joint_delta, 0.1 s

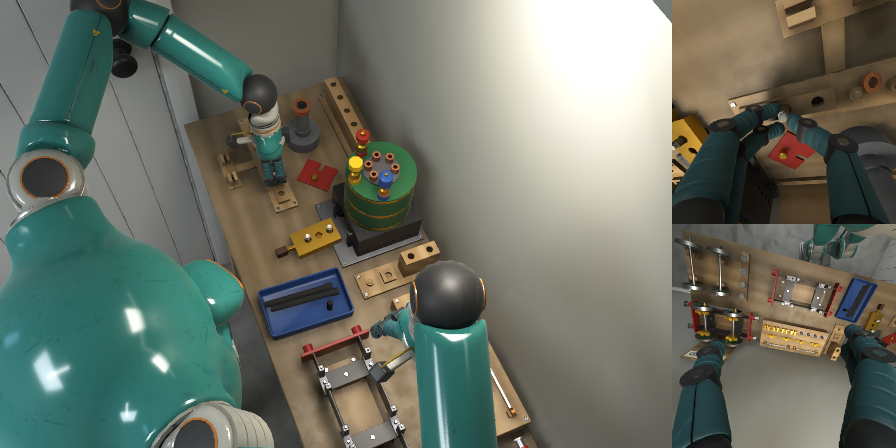R joints 126 98 -73 120 128 -109 -34, 295 -302 405, 1 -1 -100, 0 100 -1, 126, tips 0 -75 146, 12 74 147, -12 74 147. L joints 97 72 -109 107 -84 49 106, 441 258 37, 3 -13 -99, 56 82 -9, 4, tips 0 11 146, 12 -12 147, -12 -6 146. Torso joints 472. Base. Camera 30 -445 1277, 31 38 -87, 80 -61 2

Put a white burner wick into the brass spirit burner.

Ri500500500m500500500 L500500500500500500500496t500495498i500505498m500501499
